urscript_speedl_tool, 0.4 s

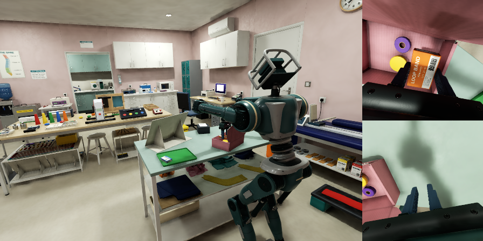R 547 467 1589, 10 99 -10, 70 0 71, 22. L 338 511 1356, 0 100 0, -71 0 -70, 54. Base. Camera 609, -1 26 97, 100 5 0

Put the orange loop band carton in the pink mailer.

speedl(in_tool([0.000, 0.000, 0.000, 0.00, 0.00, 0.00]), a=5) # right
rq_move(205) # right
speedl(in_tool([0.001, -0.012, 0.138, 0.00, 0.00, 0.02]), a=5) # left
rq_move(145) # left
set_base([0.000, 0.000, 0.000])
